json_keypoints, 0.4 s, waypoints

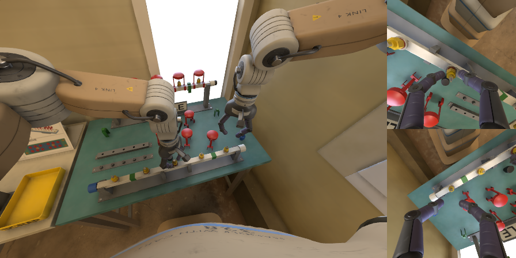R 379 -201 212, -1 1 -100, 44 90 0, 30, tips 0 -23 146, 0 23 146. L 349 27 109, 0 0 -100, -66 75 0, 26, tips 0 22 146, 0 -21 147. Base. Camera 97 -13 587, 65 -10 -75, -15 -99 0
{"right": {"points": [380.1, -201.8, 331.9, 368.6, -223.3, 211.8, 390.2, -178.7, 211.9], "thumb": [0.0, -23.4, 146.3], "index": [0.0, 22.8, 146.1]}, "left": {"points": [348.3, 27.2, 229.3, 333.7, 44.7, 109.3, 363.9, 10.0, 109.4], "thumb": [0.0, 21.7, 146.2], "index": [0.0, -20.9, 146.6]}, "base": [0.0, 0.0, 0.000]}

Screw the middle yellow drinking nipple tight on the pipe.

{"right": {"points": [380.2, -201.6, 331.8, 368.7, -223.3, 211.7, 390.4, -178.6, 211.9], "index": [0.0, 22.9, 146.1]}, "left": {"points": [348.7, 26.4, 228.8, 343.9, 35.5, 108.8, 354.2, 17.9, 108.8], "thumb": [0.0, 12.7, 146.1], "index": [0.0, -12.5, 146.7]}}
